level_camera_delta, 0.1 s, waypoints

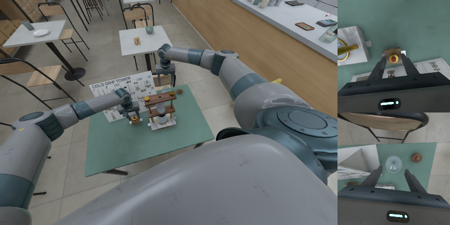R -22 642 650, 0 100 0, 99 0 10, 82. L -258 754 406, 0 100 0, -96 0 -27, 57. Base. Camera 804, 0 86 52, 100 0 0

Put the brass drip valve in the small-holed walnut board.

R500500500500502500500 L500500500500500500460 B500500500
